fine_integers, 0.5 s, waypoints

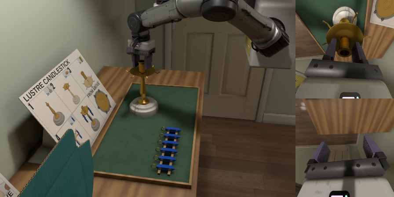R 494 -3 287, 2 3 -100, 99 15 3, 94. L 527 331 225, 0 0 -100, 94 -35 0, 44. Base. Camera 286 1350 676, 18 -84 -50, -98 -20 -3
49369,-297,28694,-20423,-23809,-640,9400,52736,33090,22547,25844,17844,-37,4449,0,0,0

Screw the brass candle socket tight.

49378,-283,28708,-20423,-23804,-648,9400,52724,33060,22577,14593,27798,-9,4449,-21,-2,1
